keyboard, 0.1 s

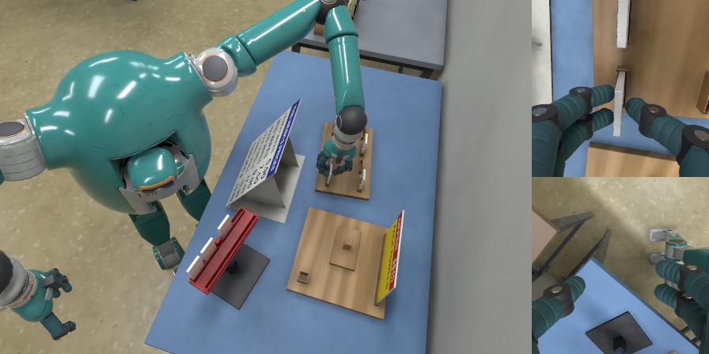R -398 715 145, 0 100 2, -49 -2 87, 60, tips 0 -39 145, 12 38 147, -12 38 147. L 199 884 578, -6 100 2, 98 6 -20, 9, tips 0 13 145, 12 -13 146, -12 -13 146. Base. Camera 959, 0 85 53, 100 0 0

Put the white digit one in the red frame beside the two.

L> x7 thumb 0 -1 0 index 0 2 0 middle 0 1 0
